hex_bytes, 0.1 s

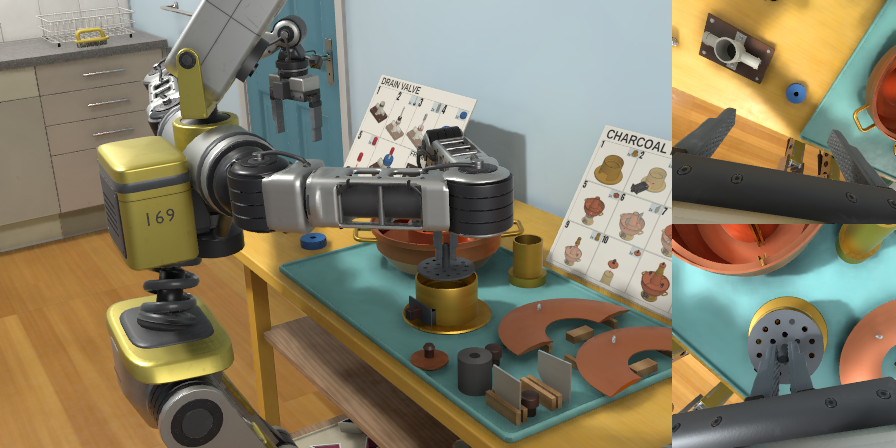R 155 584 1387, 3 97 26, 100 0 -10, 12. L -109 464 1801, 0 100 0, 68 0 -73, 110. Base. Camera 712, -2 35 94, 100 6 0

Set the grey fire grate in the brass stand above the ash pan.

7FB802810800800800FFF800800800800800800000800800800
